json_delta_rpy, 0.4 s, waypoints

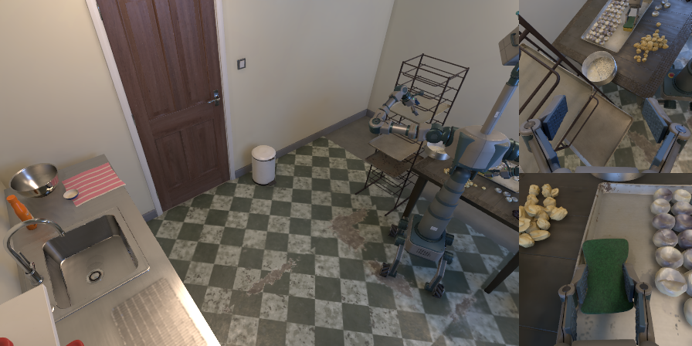R 423 -258 758, 24 78 -58, 96 -29 1, 46. L 384 346 1160, 30 -69 -66, -95 -13 -29, 96. Base. Camera -1864 485 2256, 67 34 -66, 45 -89 0

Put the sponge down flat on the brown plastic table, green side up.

{"right": {"position": {"x": -27.3, "y": -60.3, "z": 14.9}, "rotation": {"roll": -0.2, "pitch": 0.4, "yaw": -0.1}, "grip": 0.44}, "left": {"position": {"x": -0.2, "y": -1.2, "z": 0.2}}, "base": {"forward": 0.1, "left": 0.0, "turn_left": 0.0}}
